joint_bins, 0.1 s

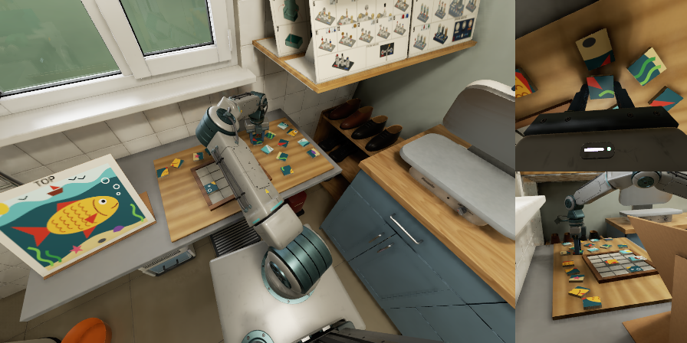R joints -19 69 -60 75 60 68 -37, 674 -124 870, 0 0 -100, -13 -99 0, 47. Torso joints 533. Camera -6 124 1537, 57 -21 -79, -35 -94 0

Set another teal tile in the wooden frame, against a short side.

128 126 127 127 126 130 129 86 128
